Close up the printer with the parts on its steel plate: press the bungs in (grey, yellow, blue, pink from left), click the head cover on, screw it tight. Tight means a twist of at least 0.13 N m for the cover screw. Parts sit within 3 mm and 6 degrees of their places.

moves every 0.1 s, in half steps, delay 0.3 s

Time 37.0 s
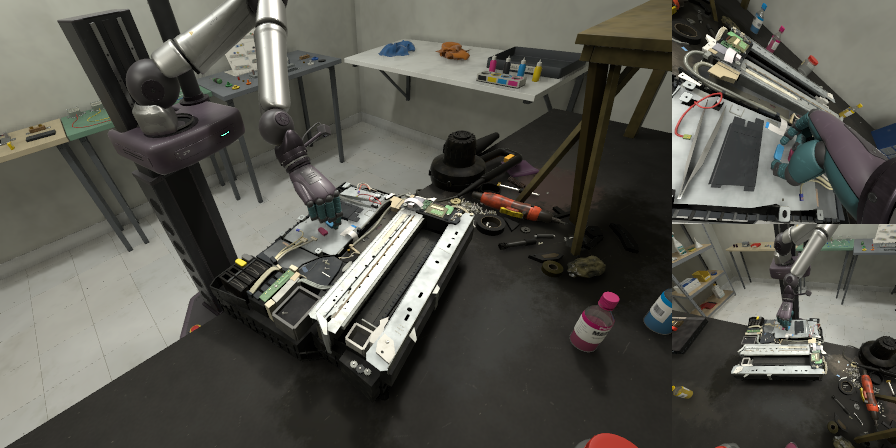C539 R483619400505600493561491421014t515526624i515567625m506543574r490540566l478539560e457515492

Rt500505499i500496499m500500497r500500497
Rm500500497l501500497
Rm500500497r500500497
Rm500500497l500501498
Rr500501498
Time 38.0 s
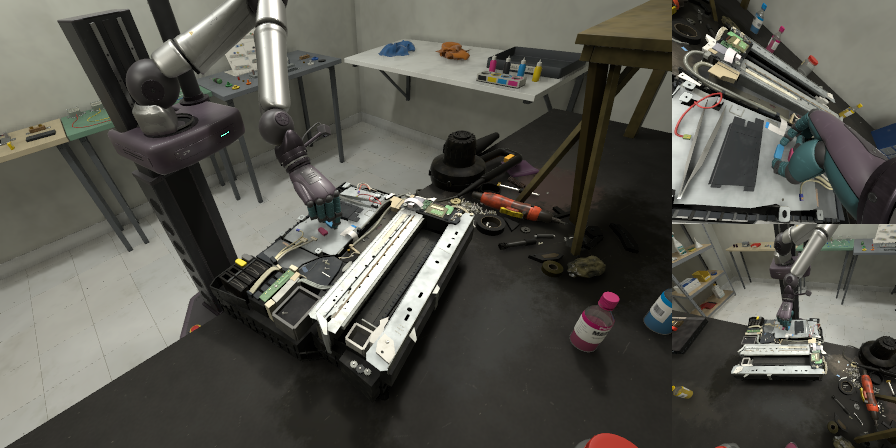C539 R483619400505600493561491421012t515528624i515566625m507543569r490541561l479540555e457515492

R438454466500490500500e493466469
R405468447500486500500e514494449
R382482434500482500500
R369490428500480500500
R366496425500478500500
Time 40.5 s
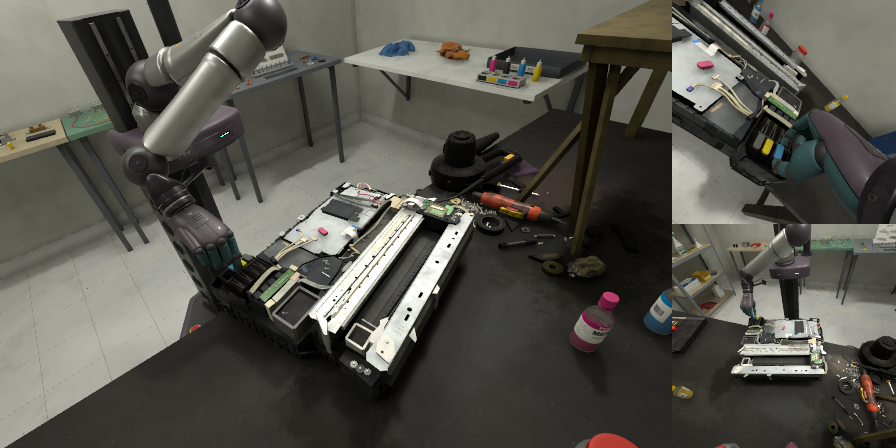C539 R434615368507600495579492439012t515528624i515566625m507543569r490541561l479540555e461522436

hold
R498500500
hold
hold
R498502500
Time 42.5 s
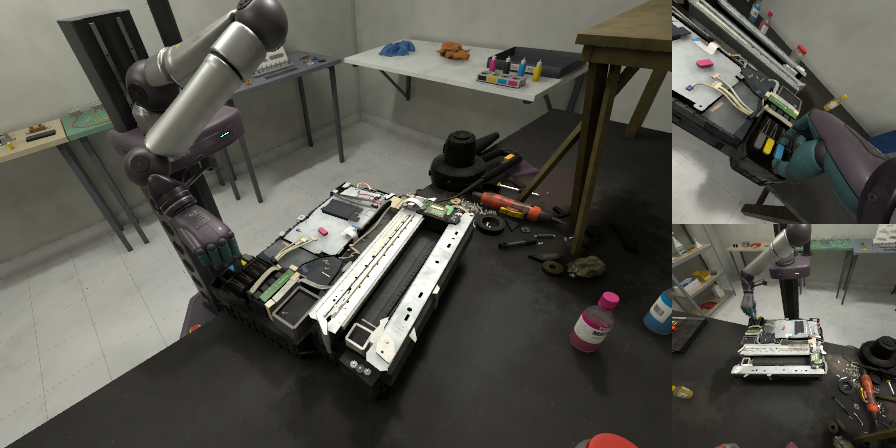C539 R434616368507600494578491439012t515528624i515566625m507543569r490541561l479540555e462523436

R496500499
hold
hold
hold
R498498500
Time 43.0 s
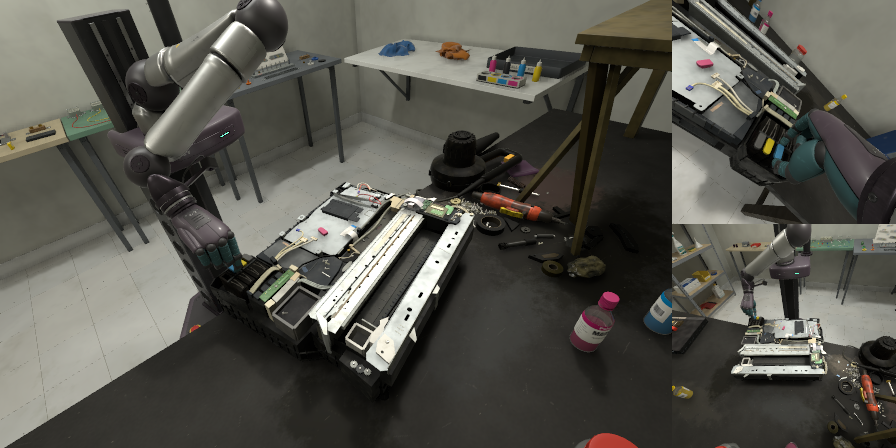C539 R434616368507600494578491439012t515528624i515566625m507543569r490541561l479540555e462523436

hold
hold
hold
hold
hold
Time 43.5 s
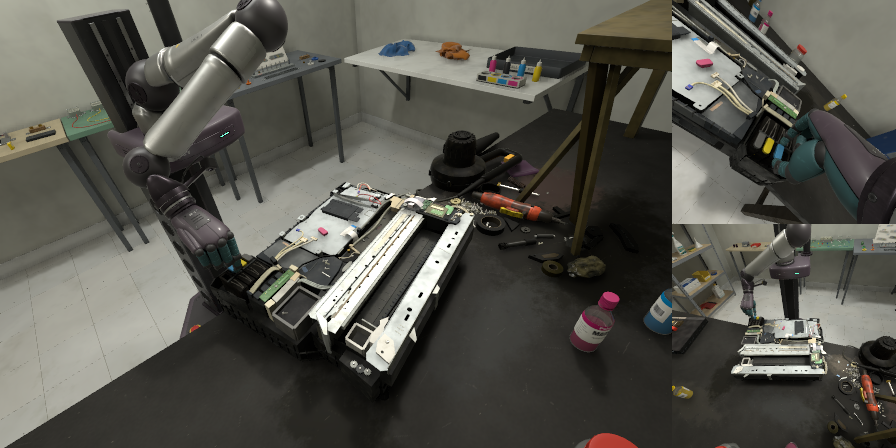C539 R433616368507600494578491439012t515528624i515566625m507543569r490541561l479540555e461523436

hold
Rt499503499i501495499
hold
hold
hold
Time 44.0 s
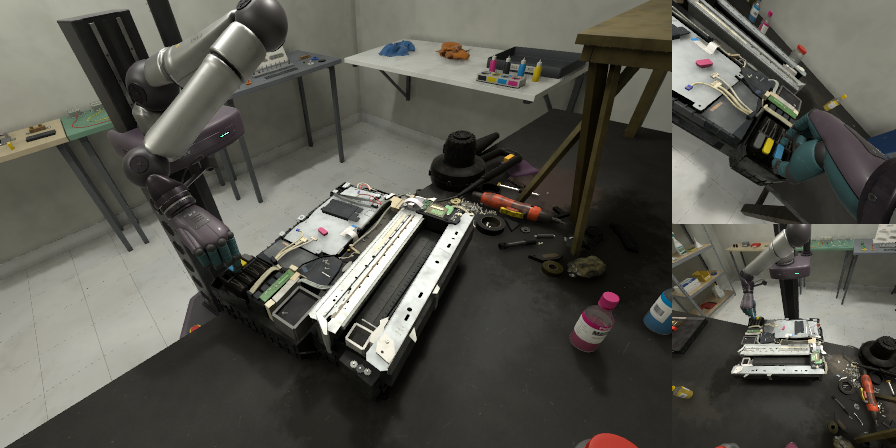C539 R433616368507600494578491439012t515528624i515566625m507543569r490541561l479540555e461523436

hold
hold
hold
Rt501504499i500496499
hold
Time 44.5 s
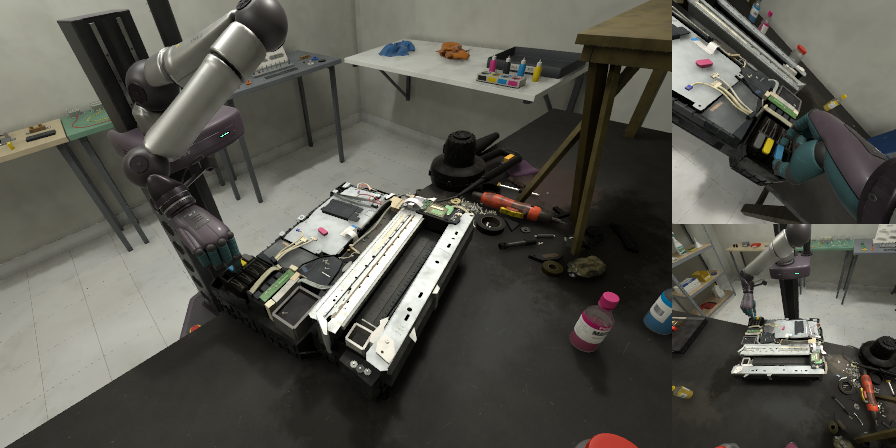C539 R433616368507600494578491439012t514527624i515565625m507543569r490541561l479540555e461523436

hold
R498500500500502500500
R500500500500506500500
hold
R500498502500508498500
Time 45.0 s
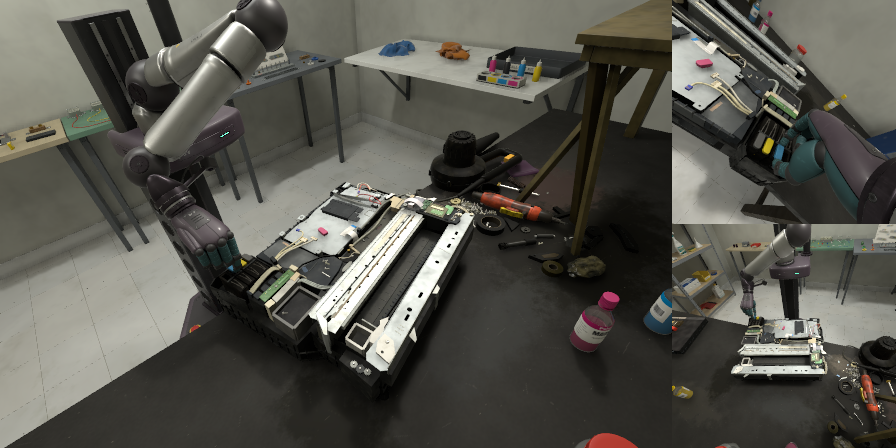C539 R433616368507600494578491439012t514527624i515565625m507543569r490541561l479540555e461523436

R500498502500508498500
R500498500500508500500
R500498500500506500500
hold
hold
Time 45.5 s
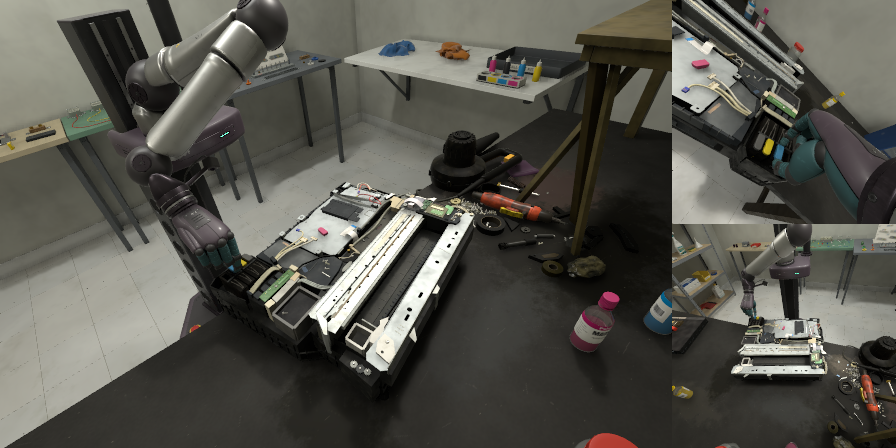C539 R434616368507600494576491435012t514527624i515565625m507543569r490541561l479540555e462522438

hold
hold
hold
hold
R496500499500498500500
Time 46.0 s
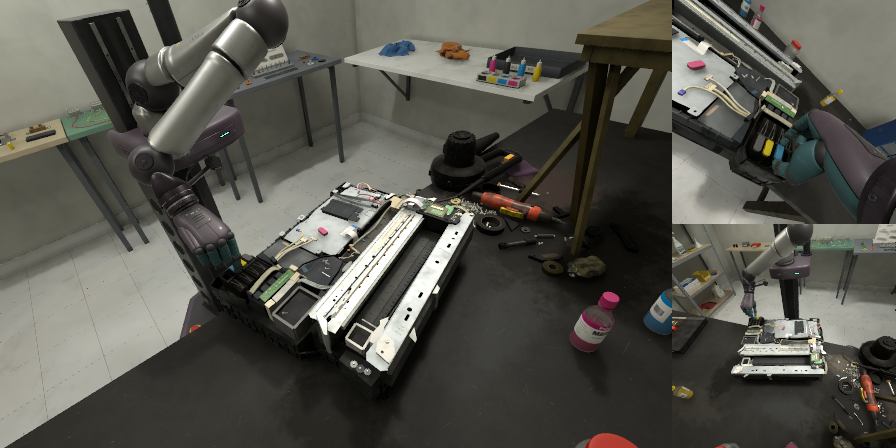C539 R434616368507600494574491434012t514527624i515565625m507543569r490541561l479540555e462522438

R496498499500496500500
Re501506496
hold
Rt502504499
hold
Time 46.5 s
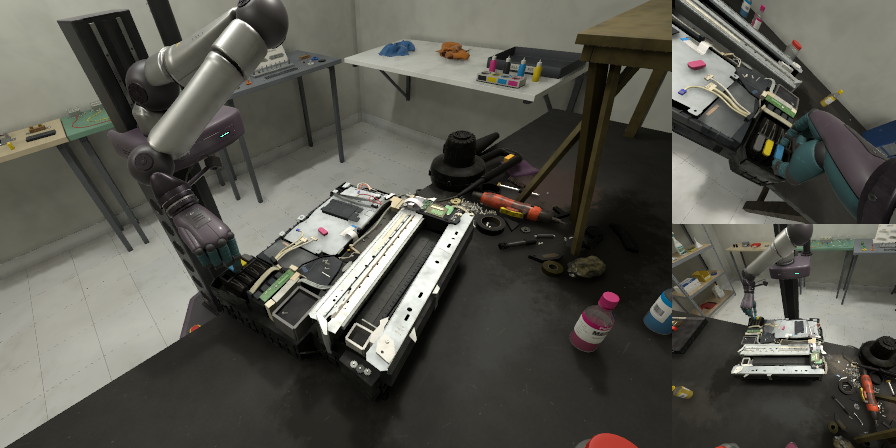C539 R434616368507600494575491434012t514527624i515565625m507543569r490541561l479540555e462522438

hold
hold
hold
hold
R498500500500496500500t499504500
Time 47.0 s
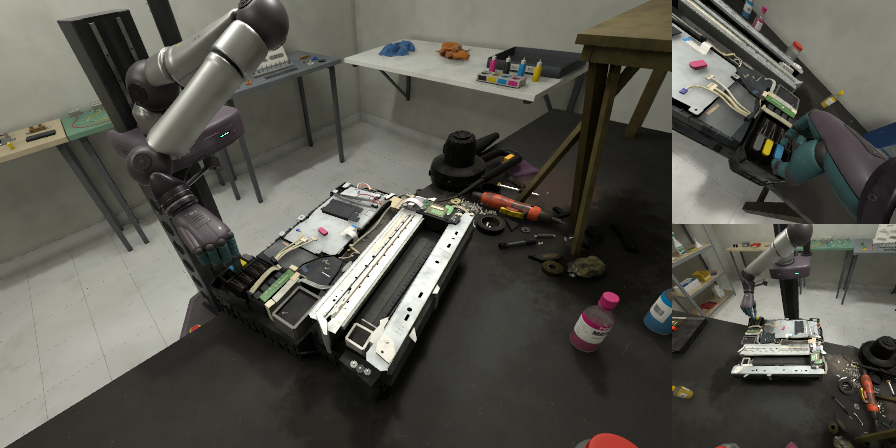C539 R434615368507600494575491435012t516527624i515565625m507543569r490541561l479540555e462522438

R498500500500494500500
R498500500500492500500
R496500499500492500500
R496500501500492500500
hold
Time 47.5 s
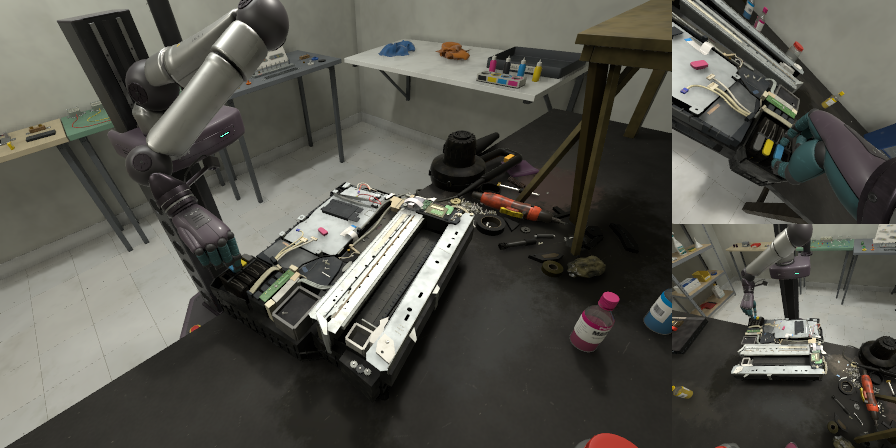C539 R434616368507600494577491436012t515527624i515565625m507543569r490541561l479540555e462523437

hold
hold
hold
hold
hold
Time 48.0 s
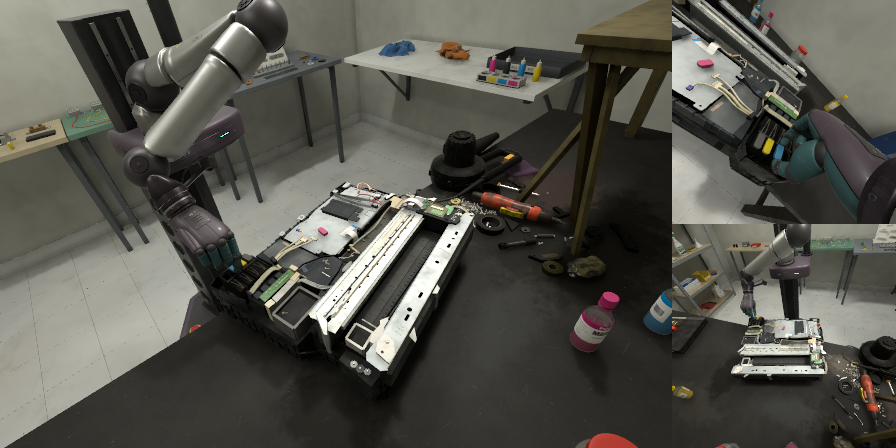C539 R434616368507600495579491439012t515527624i515565625m507543569r490541561l479540555e462523436

hold
R500500500
R500498498
hold
hold
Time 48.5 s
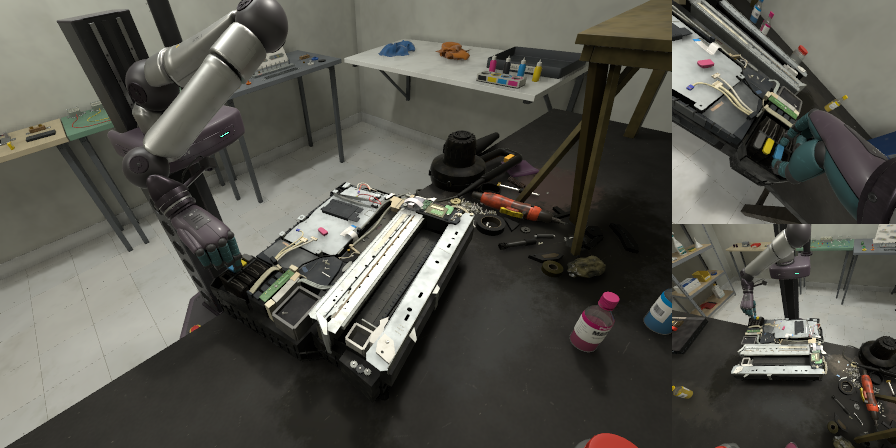C539 R434616368507600495579491439012t515527624i515565625m507543569r490541561l479540555e462523436

hold
hold
hold
hold
Rt500502500i500498500
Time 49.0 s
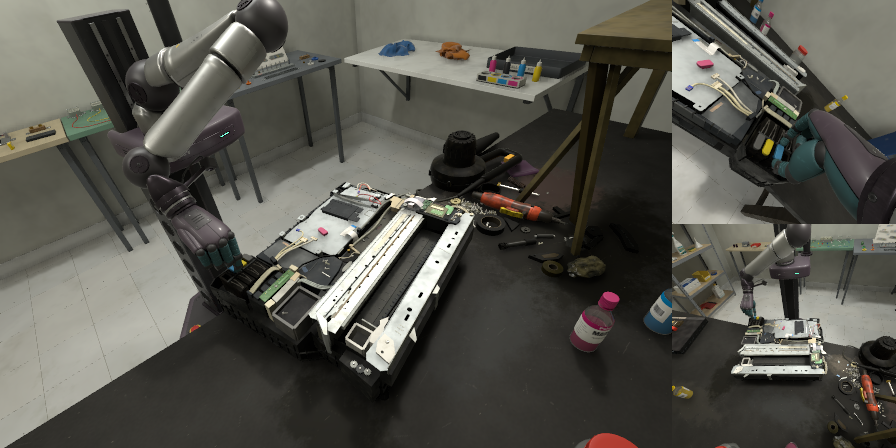C539 R434616368507600495579491439012t515527624i515565625m507543569r490541561l479540555e461523436

Rt500501500i500499500
Rt500498500i500502500
Rt500496500i500504500
hold
Rt500497500m500500501r500500501l500500501
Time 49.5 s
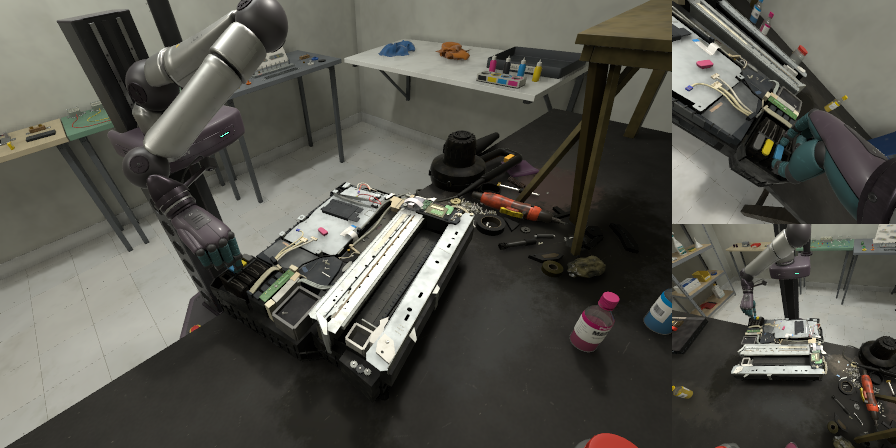C539 R434616368507600495579491439013t515527625i515566626m507543569r490541561l479540555e461523436

Rm500500502r500500502l500500502
Ri500501500m500499503r500499503l500499503
Rm500499503r500500502
Rm500500502r500500502
Rm500501502r500500502l500500501
